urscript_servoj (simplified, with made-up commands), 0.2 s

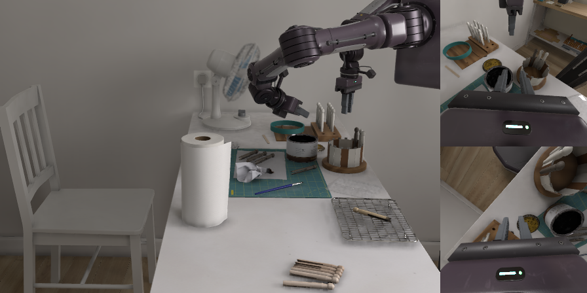R joints 108 37 -124 121 -63 0 -6, 384 -143 156, 1 1 -100, 7 100 1, 21. L joints 79 58 -104 97 -38 47 33, 432 104 187, -23 -85 -48, -96 26 -1, 26. Torso joints 755. Base. Camera -503 1811 687, 57 -76 -31, -80 -60 0
right: servoj([1.8772, 0.6437, -2.1649, 2.1111, -1.0910, -0.0010, -0.1046])
right: rq_move(207)
left: servoj([1.3733, 1.0106, -1.8128, 1.6859, -0.6576, 0.8141, 0.5794])
left: rq_move(195)
set_torso([0.755])
set_base([0.000, 0.000, 0.0000])

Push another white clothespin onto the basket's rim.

right: servoj([1.9083, 0.7235, -2.2170, 2.0133, -1.0839, 0.0413, -0.3230])
set_base([0.000, 0.000, 0.0002])
